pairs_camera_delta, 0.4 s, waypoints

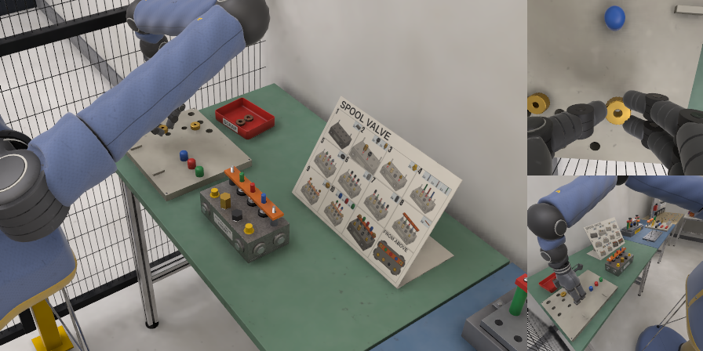R -293 -147 1943, 0 77 63, -82 36 -44, 16, tips 0 -20 175, 15 18 177, -15 20 178. Base. Camera 1174, 0 -78 -63

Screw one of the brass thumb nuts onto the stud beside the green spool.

position x=+91 y=+38 z=-106 rotation rx=-0.2 ry=-9.3 rz=-7.3 grip=-15 thumb thumb_x=+0 thumb_y=+16 thumb_z=-7 index index_x=+0 index_y=-12 index_z=-4 middle middle_x=+0 middle_y=-16 middle_z=-6 | base forward=+0 left=+0 turn_left=+0.0
